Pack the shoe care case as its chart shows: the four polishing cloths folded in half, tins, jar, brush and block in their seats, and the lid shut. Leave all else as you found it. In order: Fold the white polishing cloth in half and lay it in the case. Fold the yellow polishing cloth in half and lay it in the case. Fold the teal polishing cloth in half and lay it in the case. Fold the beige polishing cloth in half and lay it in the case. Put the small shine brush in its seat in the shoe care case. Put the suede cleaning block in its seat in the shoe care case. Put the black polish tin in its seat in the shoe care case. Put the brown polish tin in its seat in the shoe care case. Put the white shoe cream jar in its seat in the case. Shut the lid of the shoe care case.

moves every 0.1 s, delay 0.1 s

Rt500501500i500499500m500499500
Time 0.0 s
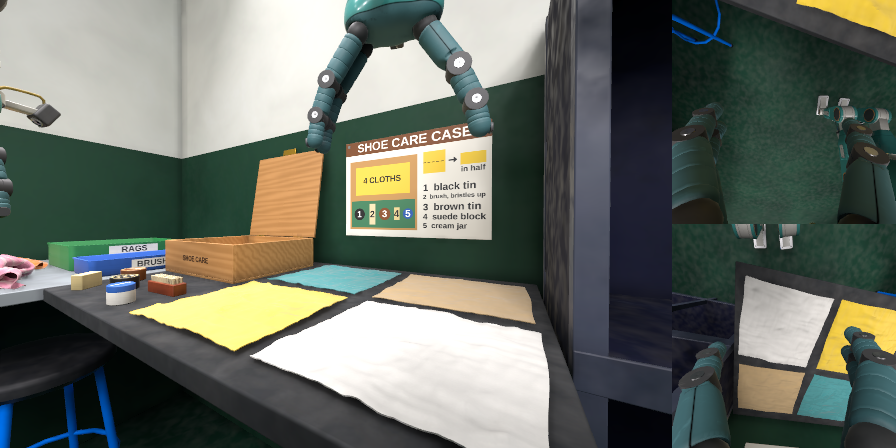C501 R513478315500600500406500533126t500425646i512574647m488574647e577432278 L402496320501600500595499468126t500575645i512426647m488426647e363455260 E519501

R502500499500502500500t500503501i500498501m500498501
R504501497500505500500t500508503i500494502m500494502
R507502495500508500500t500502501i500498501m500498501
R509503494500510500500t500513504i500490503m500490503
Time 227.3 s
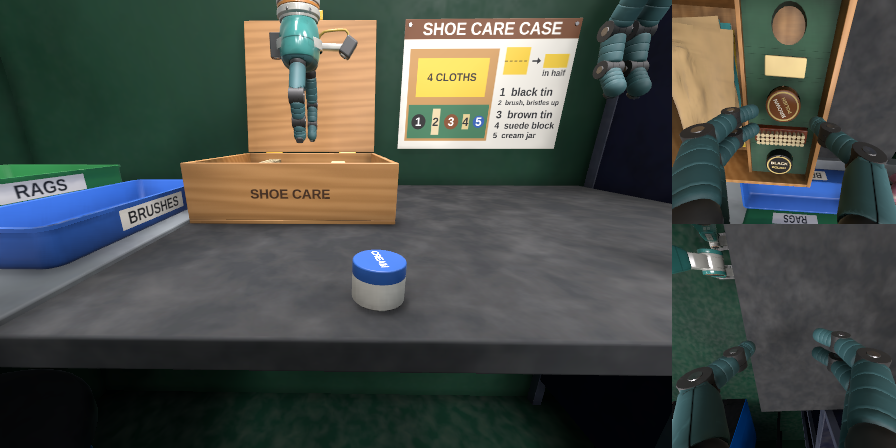C517 R568486312500600500502500600063t500459645i512540647m488540647e625438264 L488497364500600503498503400055t500537645i512465646m488465646e436454310 E500517

R466505492 L492475497506500500500
R465507492 L491473498507500500500
R466508492e482493520 L491472498508500500500t500496500i500503500m500503500
R466508492500500501500e481492519 L490471498507499499500t500498500i500502500m500502500
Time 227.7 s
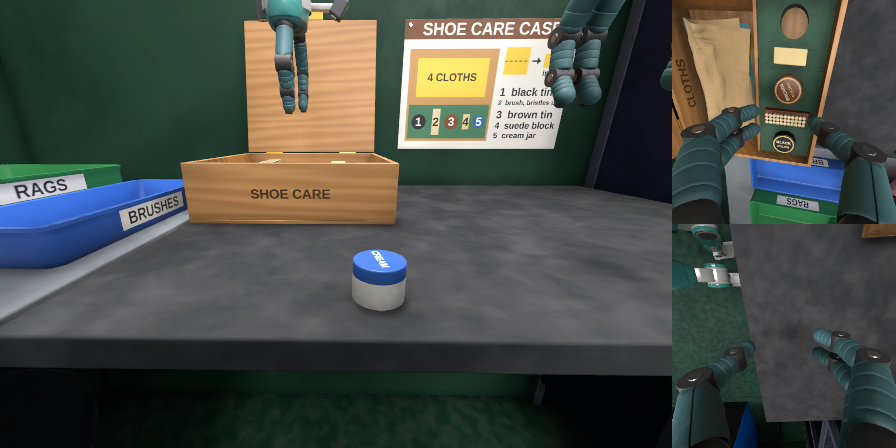C517 R553489309501600500502500600063t500459645i512540647m488540647e619436272 L484485363500599514498514401054t500536645i512465647m488465646e429448308 E500517

R468508493 L489471499507500499500t500497500i500503500m500503500
R470508493 L489471499508500500500t500499500i500501500m500501500
R472509494 L489471499509500500500
R473510494 L488470499510500500500t500499500
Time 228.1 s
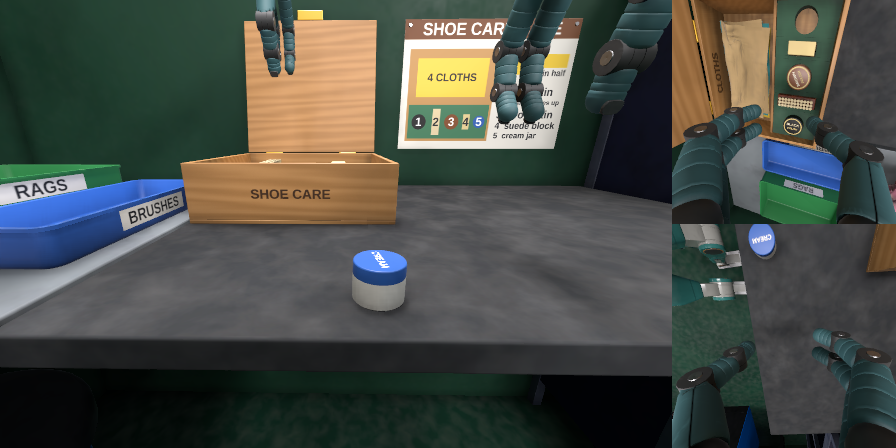C517 R539493306501600500502500600063t500459645i512540647m488540647e611433281 L479472363501597526498526403049t500533646i512467647m488467647e423442305 E500517

R473511494 L487469500512500500500i500501500m500501500
R474511495 L487469501513500500500m500501500
R475512495e479499515 L487470502513500500500t500496500i500503500m500503500
R476514495e479499514 L486470503513500500500t500498500
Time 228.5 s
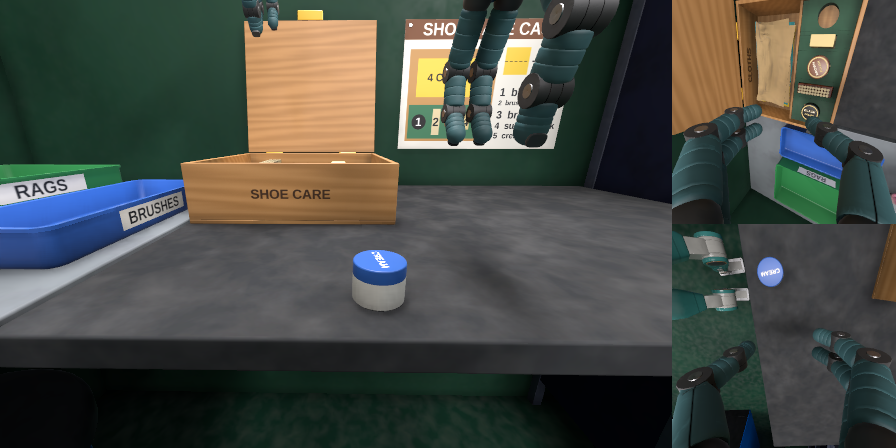C517 R527498303501600500502500600063t500459645i512540647m488540647e601433289 L474459363501590543498543410047t500533646i512468647m488468647e416437301 E500517

R477514495e479502514 L485470503513499500500t500496500i500503500m500503500
R478515495e480503513 L485468504513500500500t500499500i500501500m500501500
R479516496e480505513 L484469504513500500500i500501500m500501500
R480516496500500501500e481504511 L484469505513500500500i500501500m500501500
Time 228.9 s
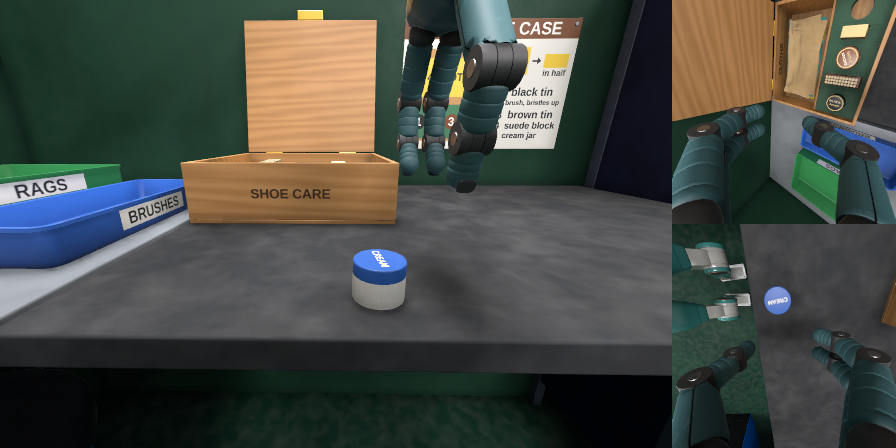C517 R517504301501600500502500600063t500459645i512540647m488540647e591433295 L467444366501580560498560420042t500529646i512471647m488471647e409433297 E500517

R482515496 L484470506512500500500
R485515497 L485473505511500500500t500499500
R489512498 L488478504509500500500t500499500i500501500m500501500
R492509498 L492484503507500500500t500499500
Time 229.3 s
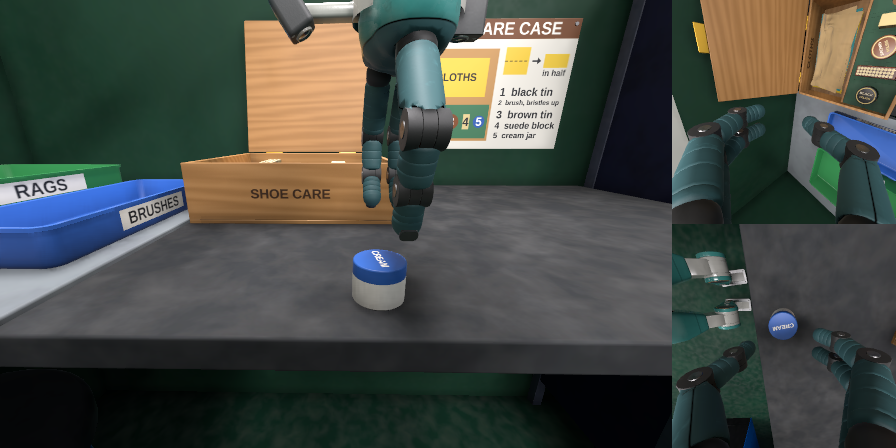C517 R510511300500600500502500600063t500459645i512540647m488540647e583436300 L461432368502568573499573432041t500529646i512471647m488471647e404431293 E500517

R496505499 L496491502t500501500
Lt500501500
hold
hold
hold
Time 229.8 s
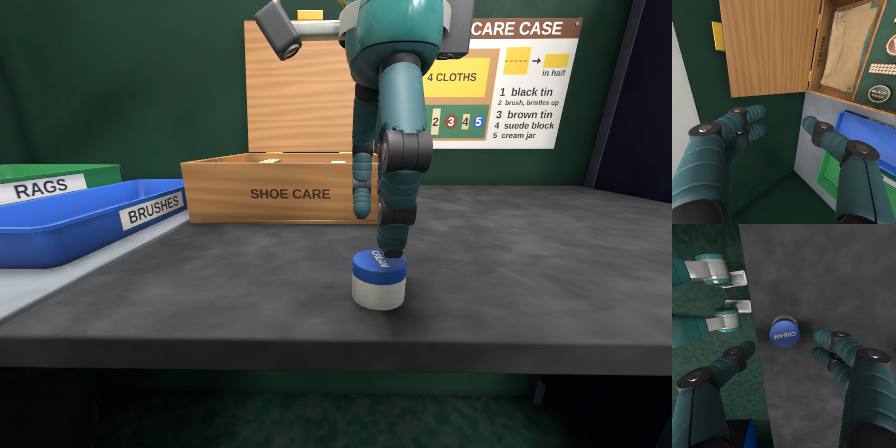C517 R508513300500600500502500600063t500459645i512540647m488540647e581437301 L459428369502565576499576435040t500529646i512472647m488472647e402430292 E500517

hold
R500501500
R499503501
R499504501
R500505501
R500506500499500500500 L500500500501500500500
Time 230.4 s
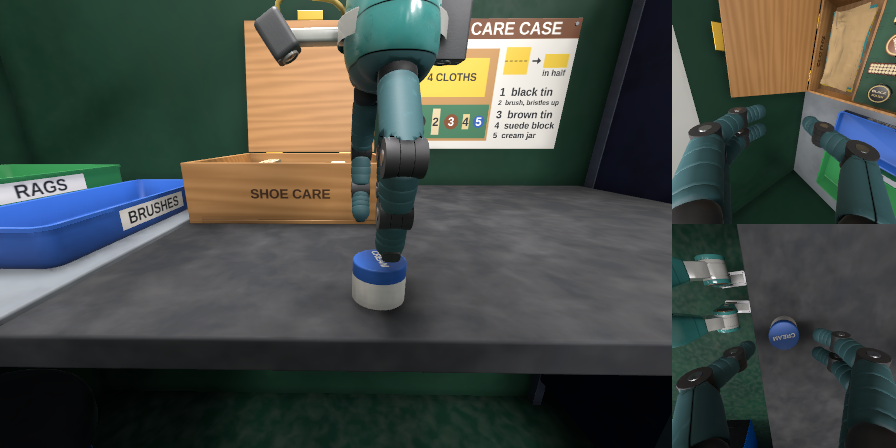C517 R508514300500600500502500600063t500459645i512540647m488540647e580437302 L459428369502565576499576435040t500529646i512472647m488472647e402430292 E500517

R500506500t500501500i500499500m500499500
R500505501t500504500i500497500m500497500
R500505501t500501500i500499500m500499500
R500506500t500501500i500499500m500499500
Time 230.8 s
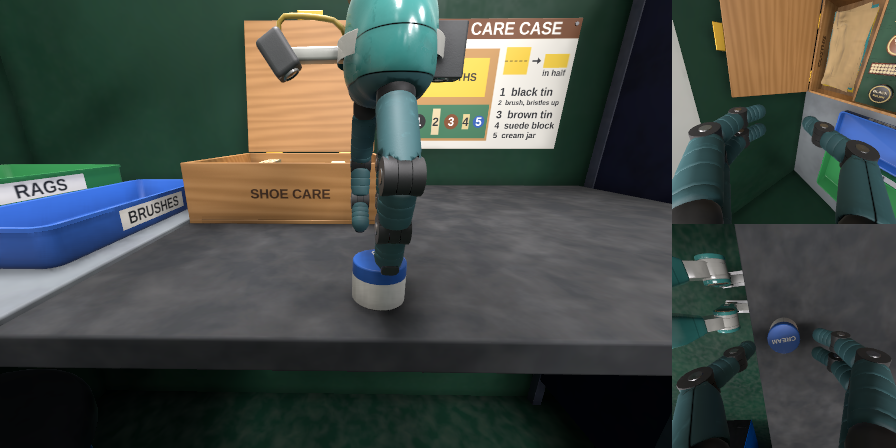C517 R508516300500600500502500600061t500460645i512539647m488539647e580439302 L459428369502564577499577436040t500529646i512472647m488472647e402430291 E500517

R500506500
R500506500
R500505500
R500505500t500501500i500499500m500499500
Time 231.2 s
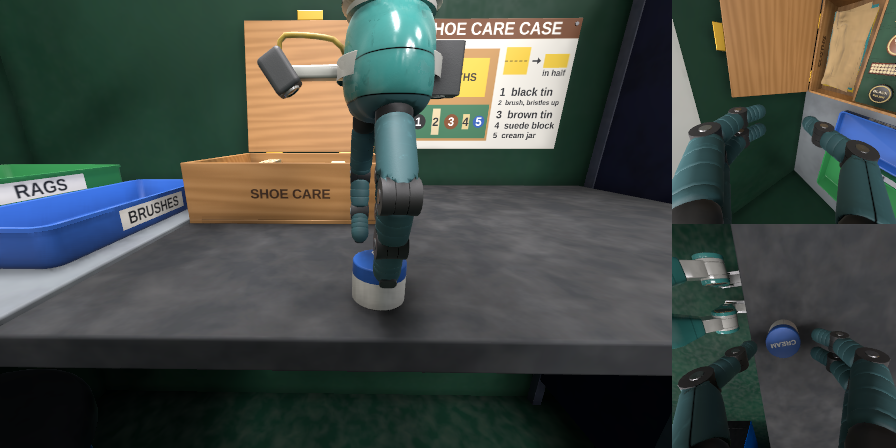C517 R508519300500600500502500600060t500461645i512538647m488538647e580441303 L459428369502564577499577436040t500529646i512472647m488472647e402430291 E500517

R500506500
R500506500
R500505499
R500505499
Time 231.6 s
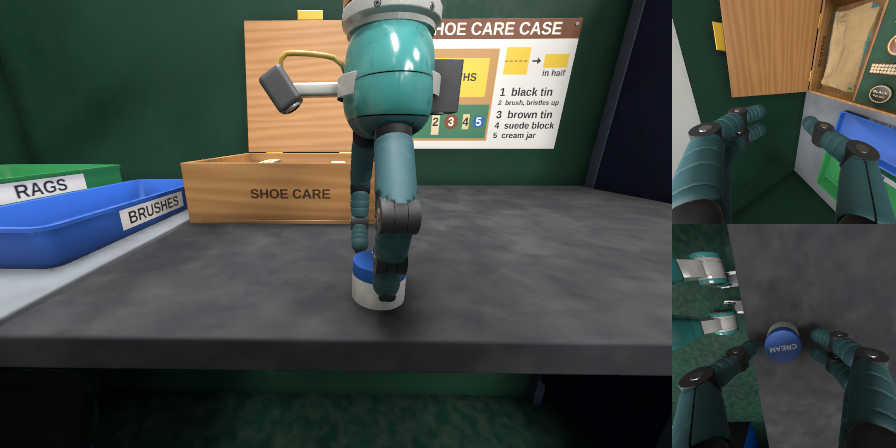C517 R508521300500600500502500600059t500462645i512538647m488538647e579442304 L459428369502564577499577436040t500529646i512472647m488472647e402430291 E500517

R500505500
hold
R500501500
hold
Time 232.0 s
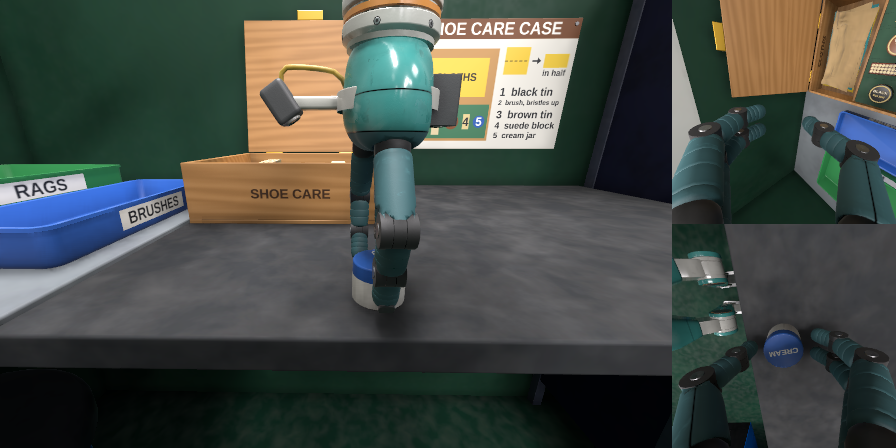C517 R508523300500600500502500600058t500462645i512537647m488537647e579443304 L459428369502564577499577436040t500529646i512472647m488472647e402430291 E500517

hold
Rt500505500i500495500m500495500
hold
Rt500505500i500495500m500495500
Rt500505500i500495500m500495500
Rt500505500i500495500m500495500
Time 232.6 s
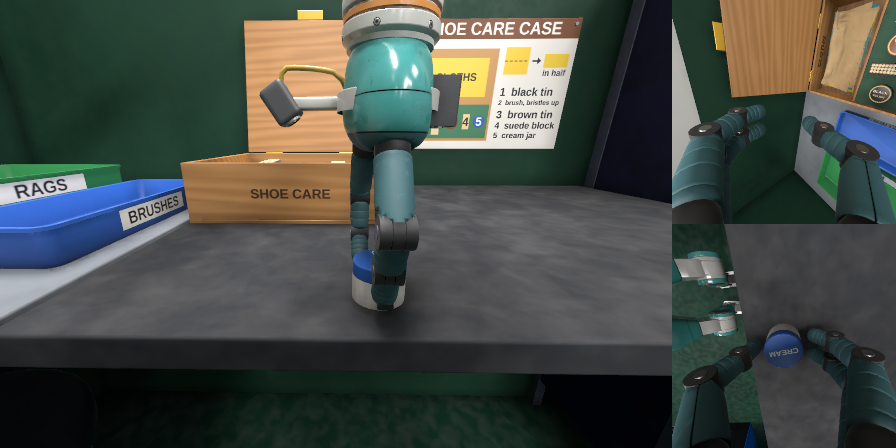C517 R508523300500600500502500600050t500466645i512533647m488533647e579443304 L459428369502564577499577436040t500529646i512472647m488472647e402430291 E500517

Rt500505500i500495500m500495500
Rt500505500i500494500m500495500
Rt500505500i500494500m500495500
Rt500505500i500494500m500495500
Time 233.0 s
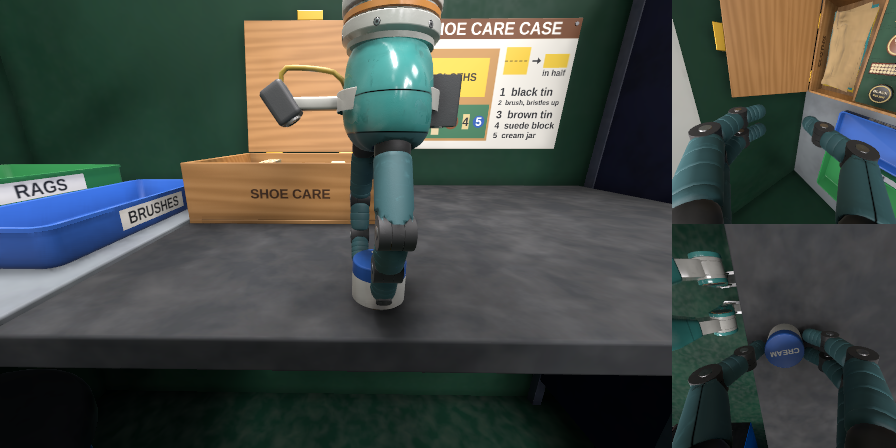C517 R508523300500600500502500600038t500472645i512527647m488528647e579443304 L459428369502564577499577436040t500529646i512472647m488472647e402430291 E500517

Rt500501500i500499500m500498500
Rt500505499i500497499m500496499
Rt500508497i500494498m500494498
Rt500510497i500493498m500493498
Rt500510497i500492498m500492498
hold
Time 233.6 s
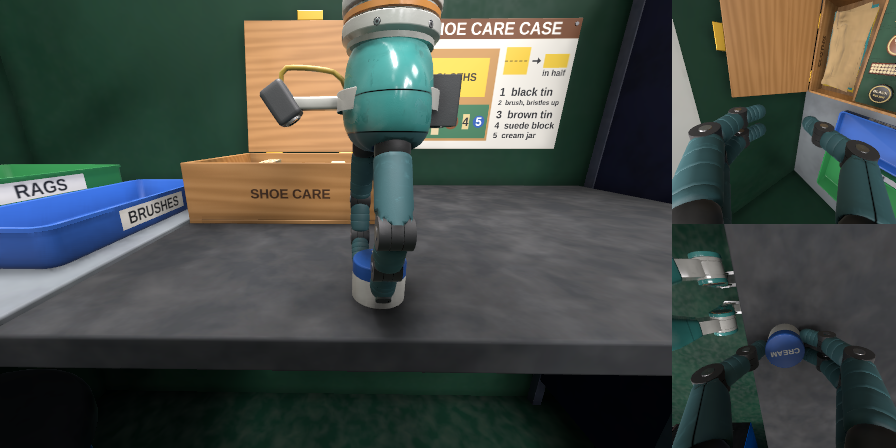C517 R508523300500600500502500600035t500474645i512525647m488526647e579443304 L459428369502564577499577436040t500529646i512472647m488472647e402430291 E500517

hold
R500493501
R500484502
R500476504e503485494
R500471507
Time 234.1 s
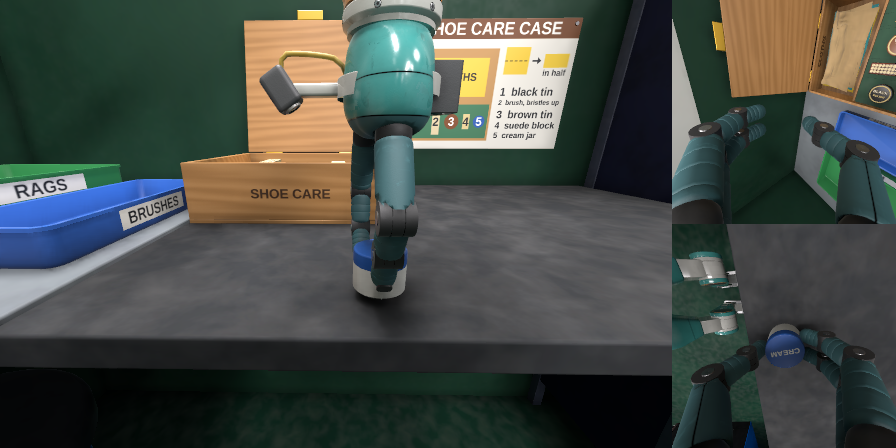C517 R508520300500600500502500600034t500474645i512525647m488526647e580442303 L459428369502564577499577436040t500529646i512472647m488472647e402430291 E500517

R501470513
R501472518
R502473525
R503474530
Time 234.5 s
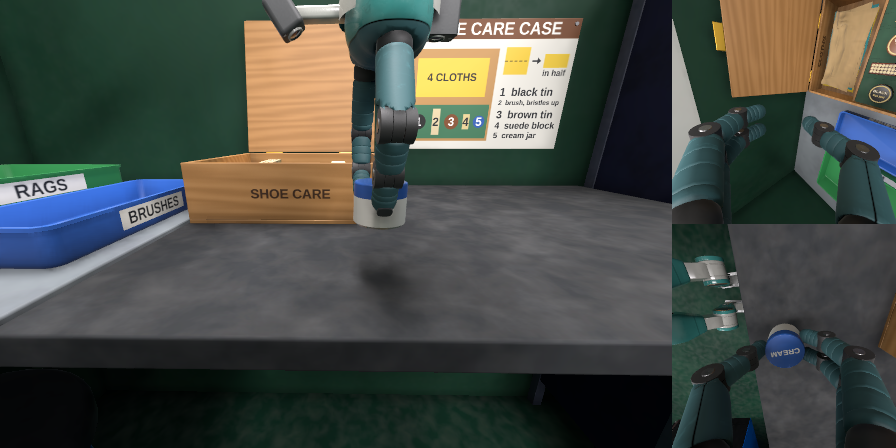C517 R508507306500600500502500600034t500474645i512525647m488526647e581436301 L459428369502564577499577436040t500529646i512472647m488472647e402430291 E500517

R503479534
R503484536501500499500e495496500
R503491535
R502496535
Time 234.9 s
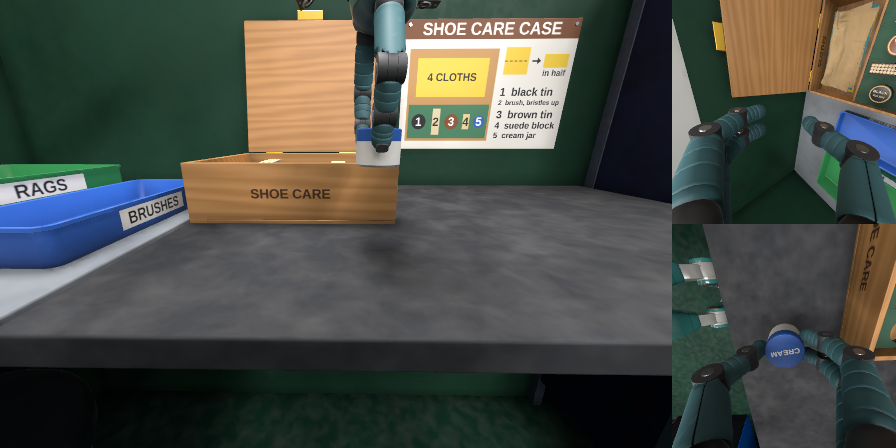C517 R510498320500600500502500600034t500474645i512525647m488526647e581434300 L459428369502564577499577436040t500529646i512472647m488472647e402430291 E500517

R503499536
R503500537
R503500537
R502500537e485504505
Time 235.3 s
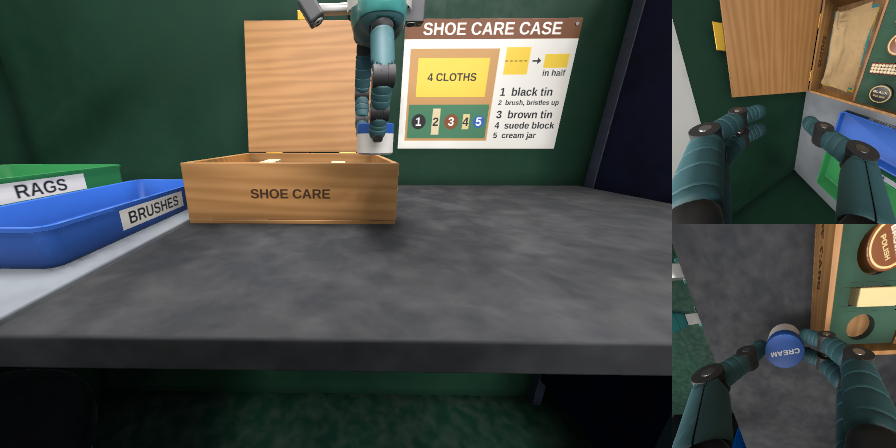C517 R511496336500600500502500600034t500474645i512525647m488526647e577437303 L459428369502564577499577436040t500529646i512472647m488472647e402430291 E500517

R503501537
R503502536
R503507533
R503510530
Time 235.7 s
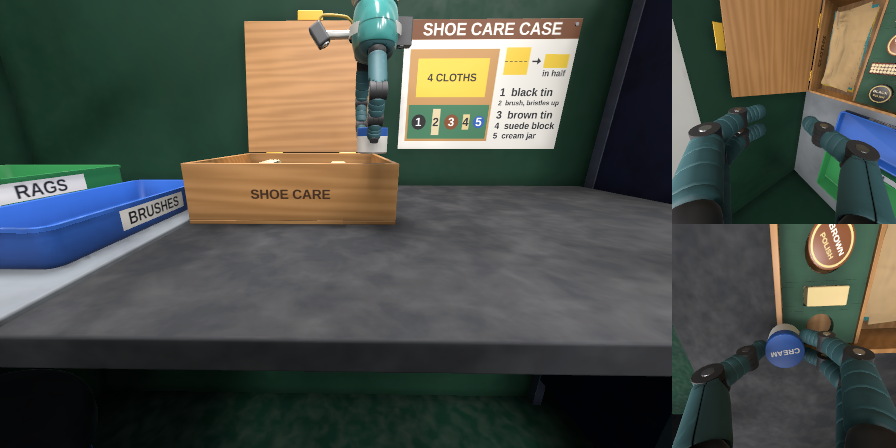C517 R512497353500600500502500600034t500474645i512525647m488526647e570441305 L459429369502564577499577436040t500529646i512472647m488472647e402430291 E500517

R502510523
R501508516
R500504509
hold
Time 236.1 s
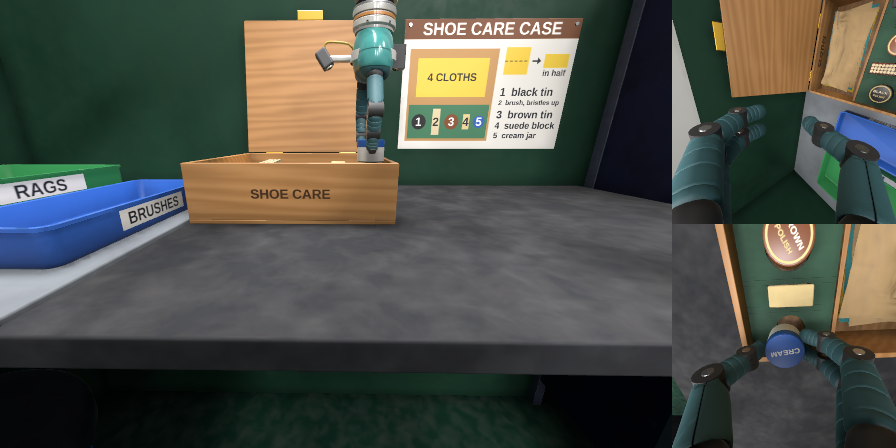C517 R513501363500600500502500600034t500474645i512525647m488526647e563446308 L459429369502564577499577436040t500529646i512472647m488472647e402430291 E500517

hold
hold
hold
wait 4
R499502500
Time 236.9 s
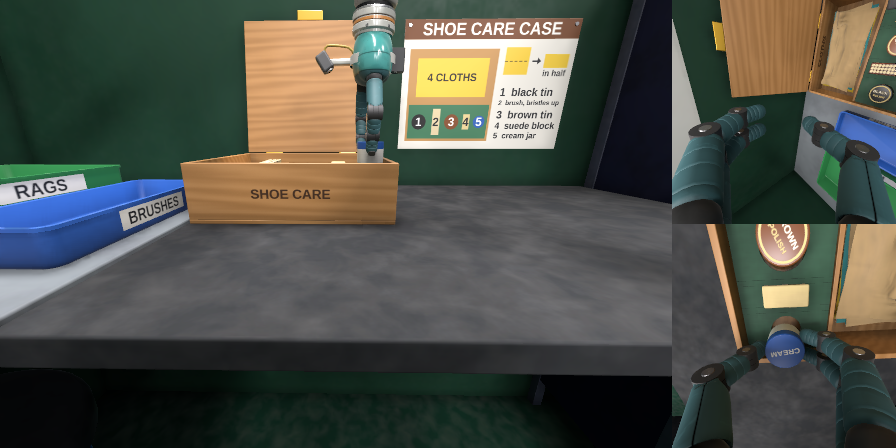C517 R513501364500600500502500600034t500474645i512525647m488526647e562446308 L459428369502564577499577436040t500529646i512472647m488472647e402430291 E500517

R499505501
R499506501
R500506501
R500506501
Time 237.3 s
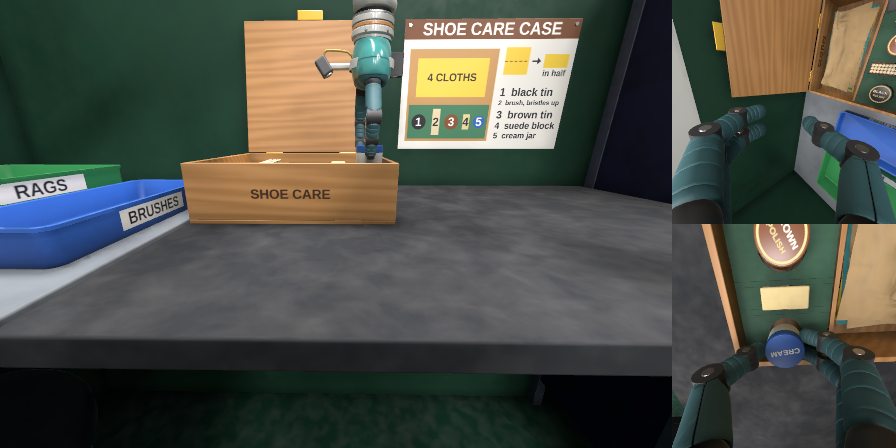C517 R513503364500600500502500600034t500474645i512525647m488526647e562447308 L459429369502564577499577436040t500529646i512472647m488472647e402430291 E500517

R499505500
R499503500500501500500
hold
hold
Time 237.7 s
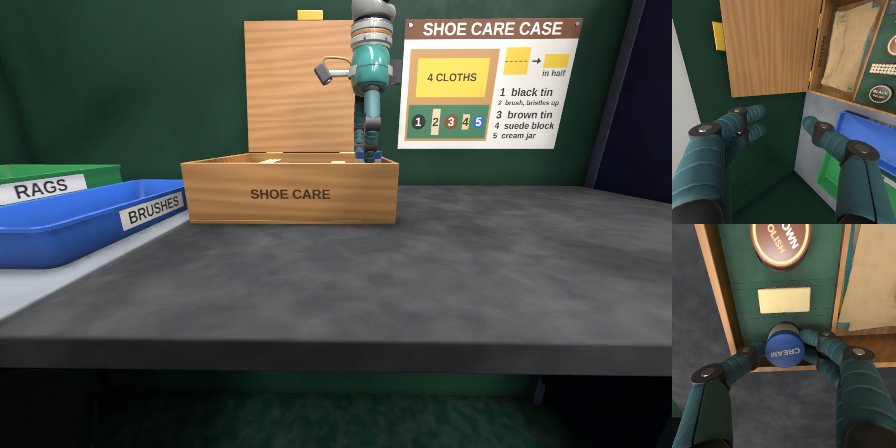C517 R513505364500600500502500600034t500474645i512525647m488526647e562448308 L459428369502564577499577436040t500529646i512472647m488472647e402430291 E500517

hold
R501501500
hold
R500502500
R500503500
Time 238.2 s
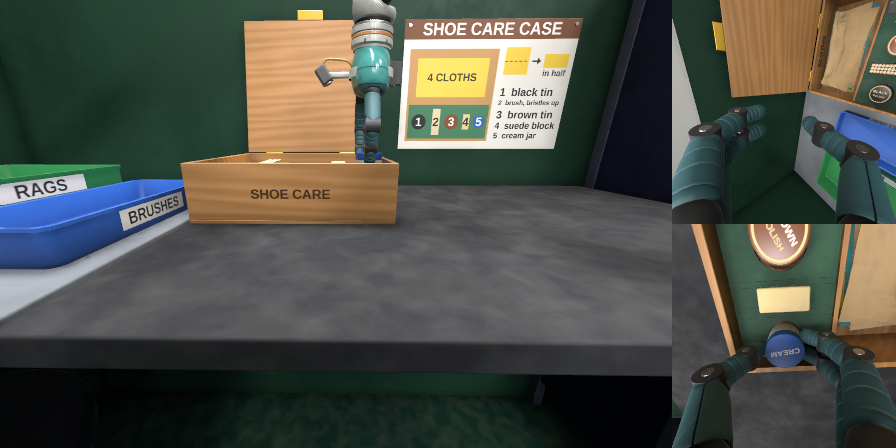C517 R513505364500600500503500600034t500474645i512525647m488526647e562448308 L459428369502564577499577436040t500529646i512472647m488472647e402430291 E500517

R500503500
R500503500
R500504500
R500499500
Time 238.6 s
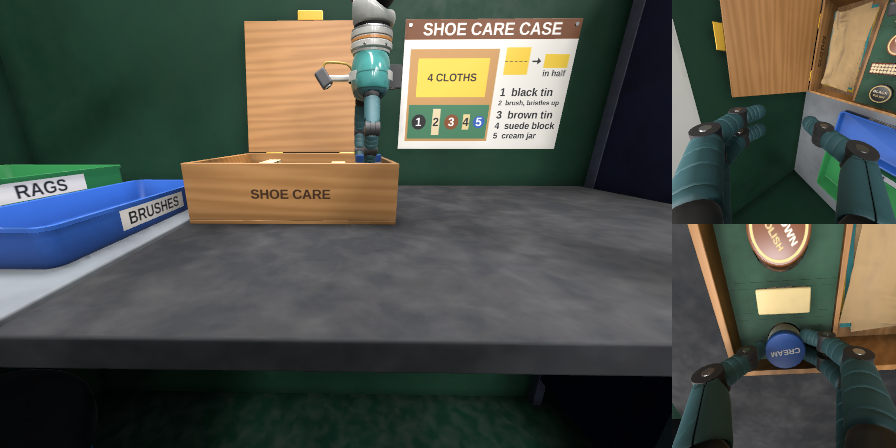C517 R513506365500600500503500600034t500474645i512525647m488526647e562449308 L459428369502564577499577436040t500529646i512472647m488472647e402430291 E500517

hold
R500498500
hold
hold
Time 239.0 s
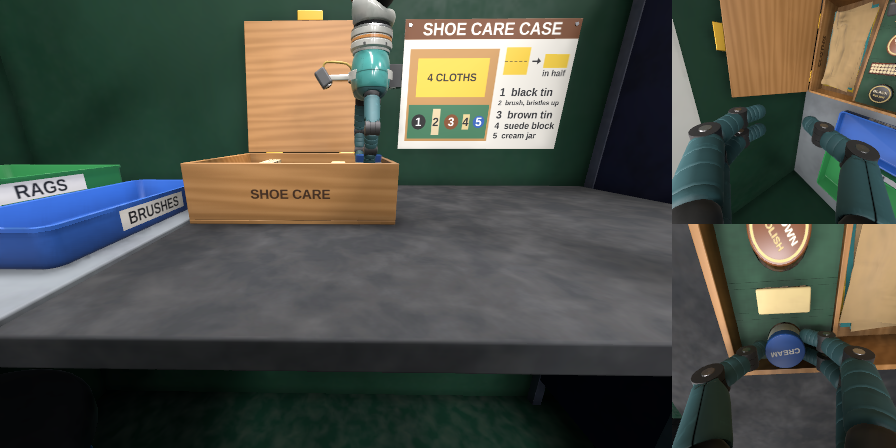C517 R513506365500600500503500600034t500474645i512525647m488526647e562449308 L459428369502564577499577436040t500529646i512472647m488472647e402430291 E500517

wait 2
R500500500
R500501500
R500502500500499501500
R500502500
R500502500
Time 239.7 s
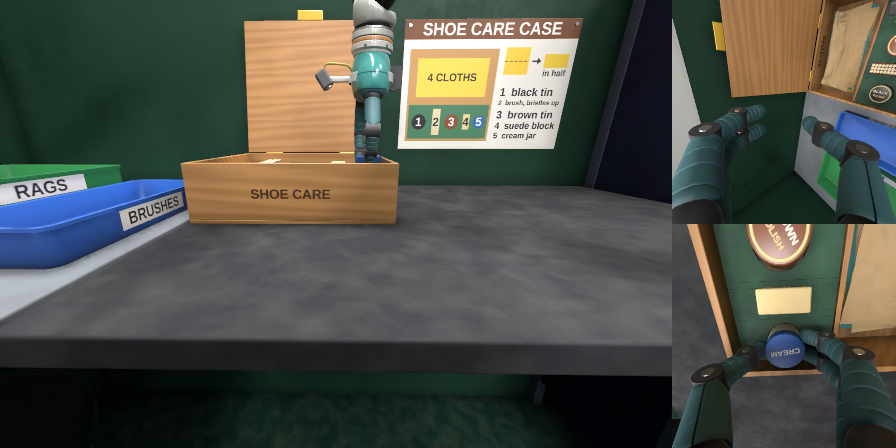C517 R513507365499600500502500600034t500474645i512525647m488526647e562449308 L459428369502564577499577436040t500529646i512472647m488472647e402430291 E500517

R500503500
R500503500
R500503499
R500503499
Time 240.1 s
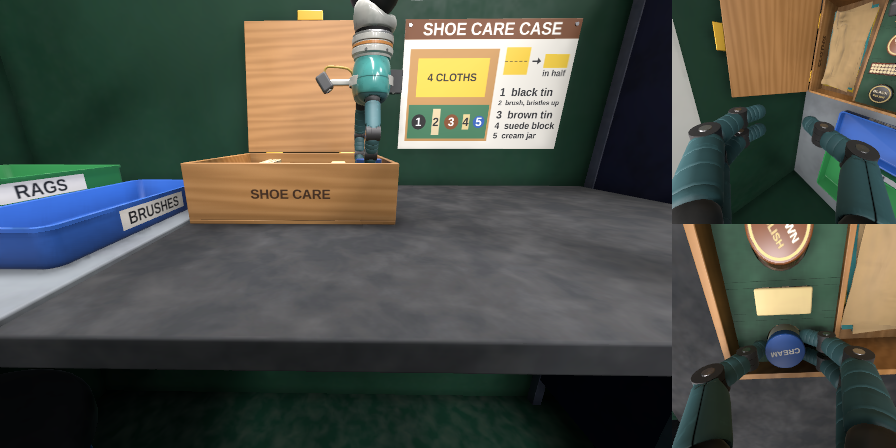C517 R513508365499600500502500600034t500474645i512525647m488526647e563450309 L459428369502564577499577436040t500529646i512472647m488472647e402430291 E500517

R500503500
R500503500
R500503500
R500504500
R500500500
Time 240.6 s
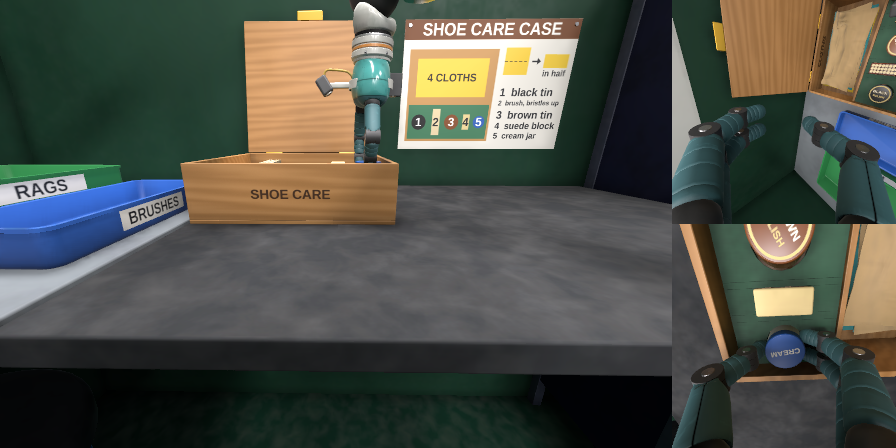C517 R513509365499600501502499600034t500474645i512525647m488526647e563450309 L459428369502564577499577436040t500529646i512472647m488472647e402430292 E500517

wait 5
Rt500506499i500495499m500494499
Rt500502500i500498500m500498500
R500500500499500499500t500499500i500501500m500501500
hold
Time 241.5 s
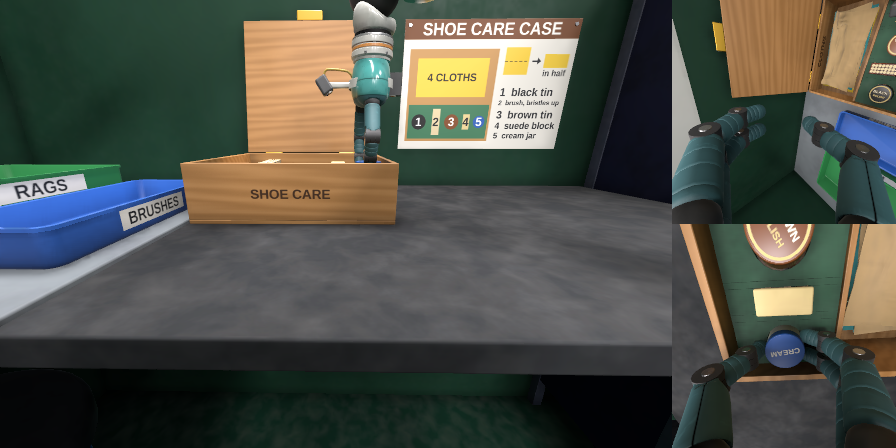C517 R513509365499600500502500600036t500473646i512525647m488526647e563450309 L459428369502564577499577436040t500529646i512472647m488472647e402430291 E500517

Rt500499500i500502500m500502500
R501500500t500498500i500503500m500503500
Rt500496500i500505500m500505500
Rm500504500
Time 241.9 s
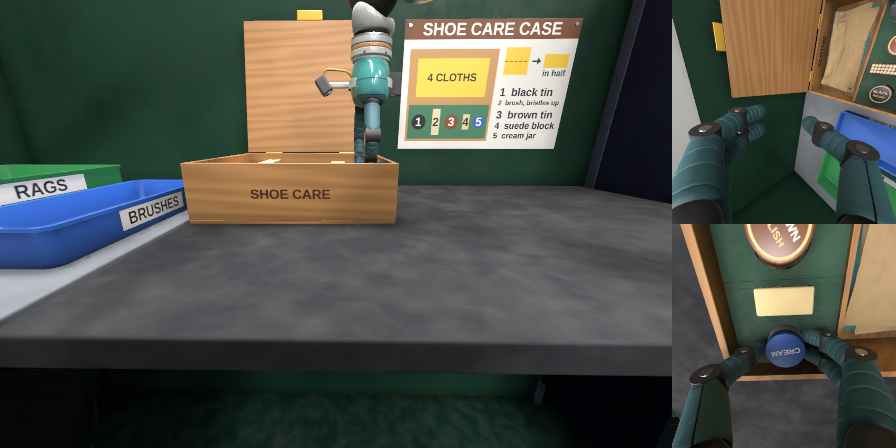C517 R513509364500600499502501600040t500471646i512528647m488529647e562450309 L459428369502564577499577436040t500529646i512472647m488472647e402430291 E500517

Rt500498500i500502500m500502500
hold
Rt500499500i500502500m500501500
R500498501
R499496501
R499491500501500500500t500499500
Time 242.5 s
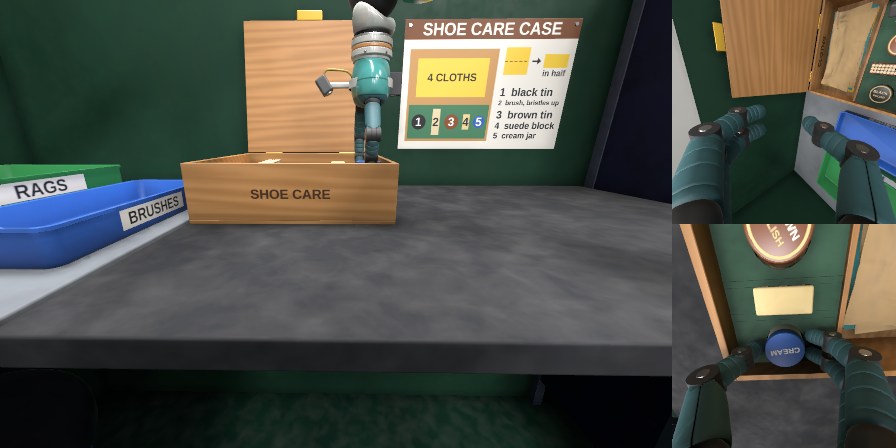C517 R513509365500600499502501600046t500468646i512531647m488532647e562450309 L459428369502564577499577436040t500529646i512472647m488472647e402430291 E500517

R499487500
R500484500
R500483500
R500485500
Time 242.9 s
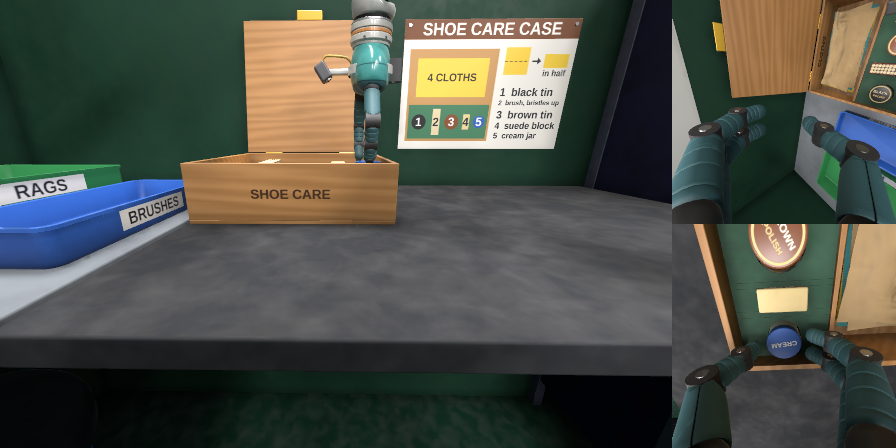C517 R513503365500600500502500600048t500467646i512532647m488532647e561448308 L459428369502564577499577436040t500529646i512472647m488472647e402430291 E500517

R500489500
R500494500
hold
hold
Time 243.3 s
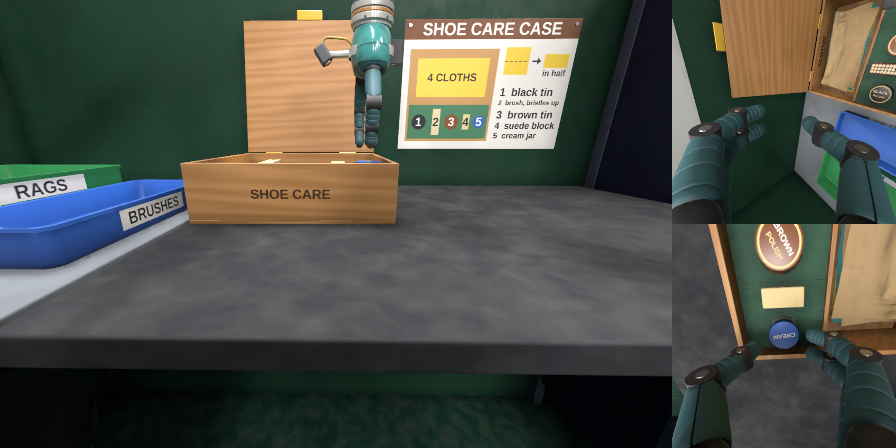C517 R513498365500600500502500600048t500467646i512532647m488532647e561446308 L459428369502564577499577436040t500529646i512472647m488472647e402430291 E500517

R506496498t500499500 L501499501
R513491495i500501500m500501500 L503499502t500499500i500501500m500501500
R521486492 L506498502
R526484489t500498500e528487493 L507498503501500500500
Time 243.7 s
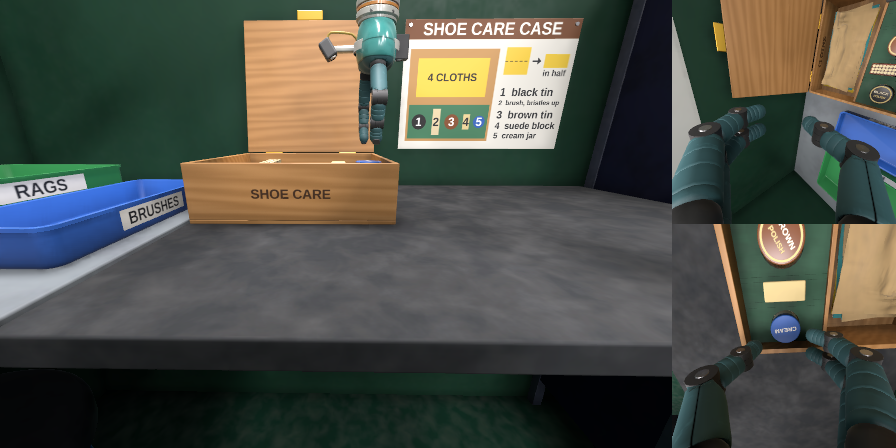C517 R515496364500600500502500600048t500467645i512532647m488532647e564445307 L460428369502564577499577436040t500529646i512472647m488472647e403430292 E500517

R529484486i500501500m500501500e533485489 L507497504
R530485484i500502500m500502500e534490489 L508497504t500499500i500501500
R531488482499501500500e535493487 L510497504501500500500
R530492481t500499500 L510497505
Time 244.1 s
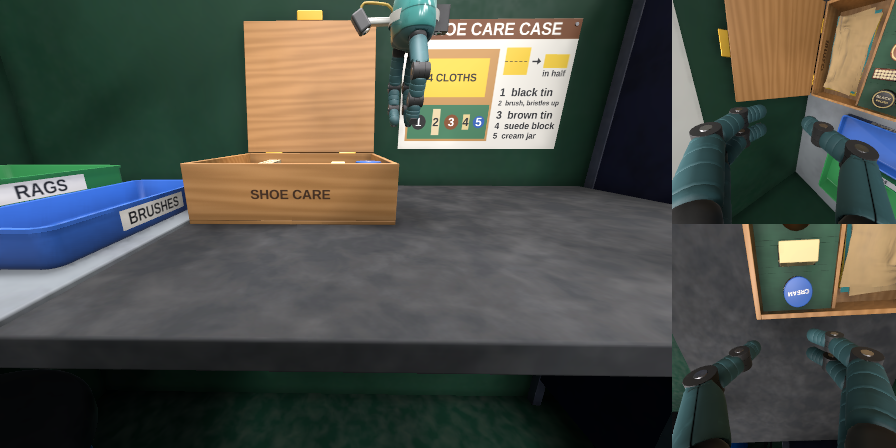C517 R528490358500600501502499600051t500465645i512533647m488533647e578439303 L463427371502563577499577437038t500528646i512473647m488473647e406429293 E500517

R529494480 L510497504501500500500
R529494479t500498500i500501500m500501500 L511497504502500500500t500499500
R529495477t500499500 L511497505m500501500
R528495476t500499500i500502500m500502500 L511498505501500500500
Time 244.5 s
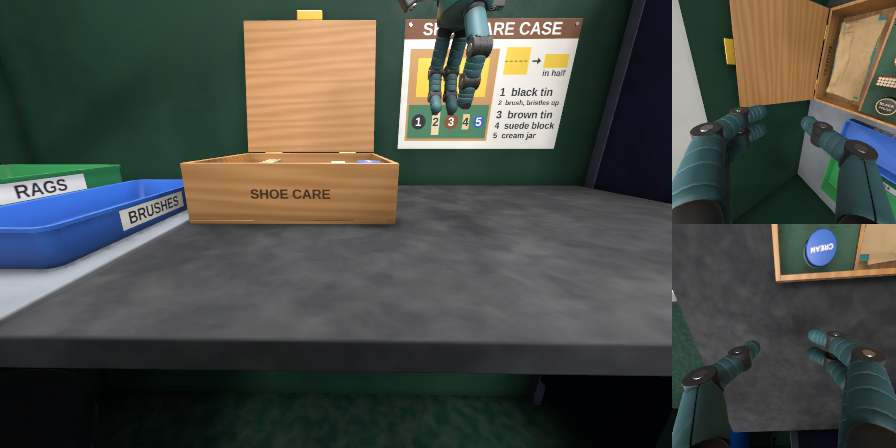C517 R541486348500600500503500600053t500464645i512534647m488535647e593437296 L467426373502562579499579438037t500528646i512473647m488473647e410428295 E500517

R528496475t500499500 L511498504501500500500
R527496474e529497476 L512497504502500500500t500499500
R527497472t500499500e528497474 L512497505i500501500m500501500
R527497471t500498500i500501500m500501500e527499473 L513497505501500500500
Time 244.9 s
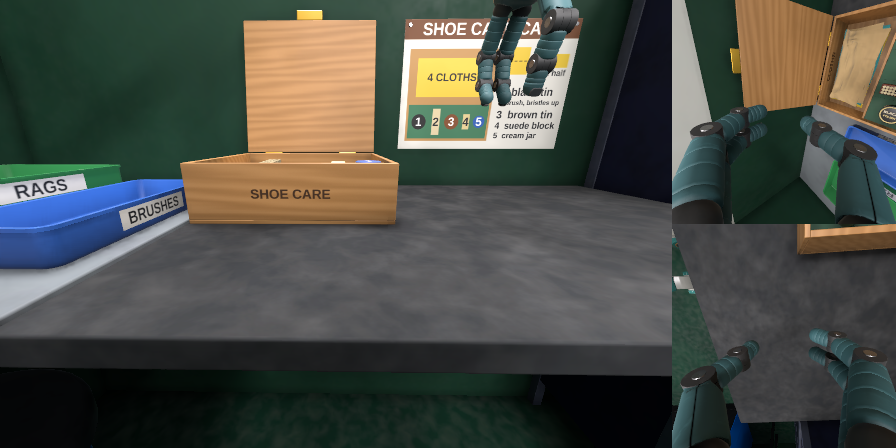C517 R553485337500600500503500600056t500463645i512536647m488536647e607437286 L473425375502560580499580440036t500527646i512473647m488473647e414427296 E500517

R526497470 L514497505501500500500
R525497469i500502500m500502500 L514497504502500500500t500499500
R524498469 L513497504t500501500i500501500m500501500
R521499471i500501500m500501500 L512498504501500500500t500501500
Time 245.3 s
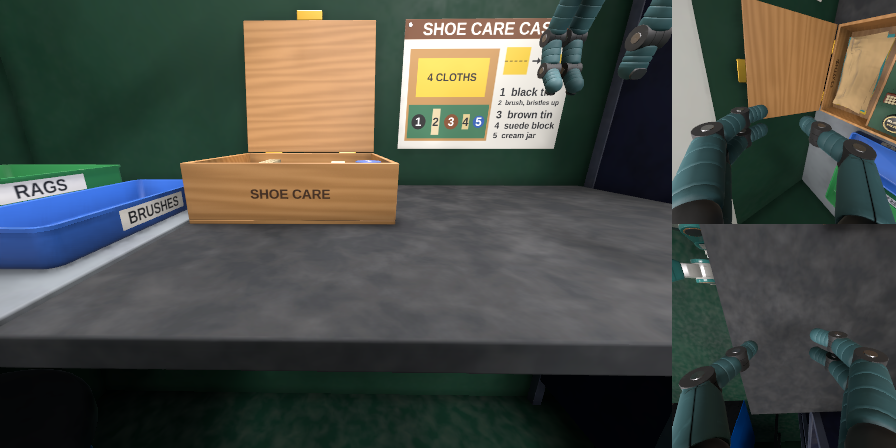C517 R565483324500600500503500600058t500462645i512537647m488537647e619437274 L479423377502559581499581441035t500526645i512474647m488474647e420426298 E500517

R517500477 L510499504501500500500t500501500
R512500483 L507499503
R506500491 Lt500499500
hold
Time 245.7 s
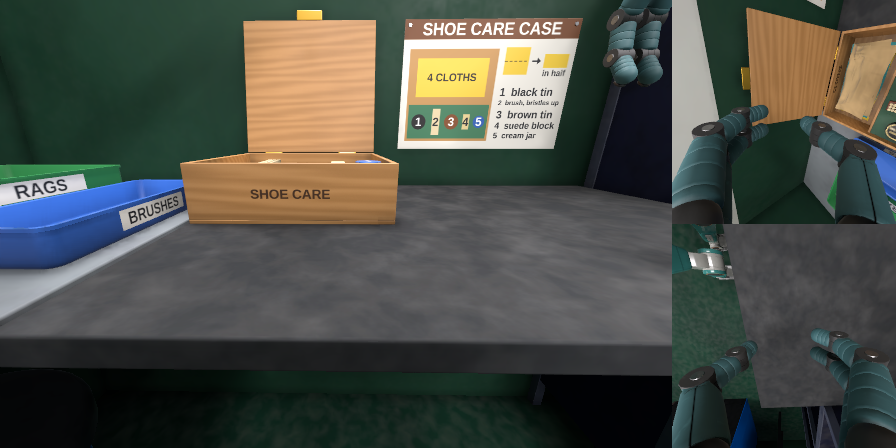C517 R572483313500600500503500600059t500461645i512538647m488538647e626439263 L483422378502558582499582442035t500527646i512475646m488475646e424426298 E500517

L500500500
hold
B501500500
B509500500
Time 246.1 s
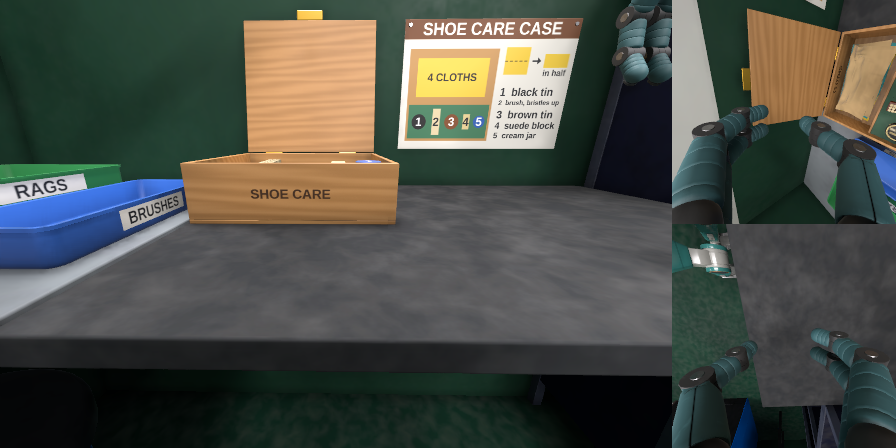C517 R573483312500600500503500600059t500461645i512538647m488538647e626439262 L483422378502558582499582442034t500526645i512475646m488475646e425425298 E500517

B523500500
B538500500
B549500500
B554500500
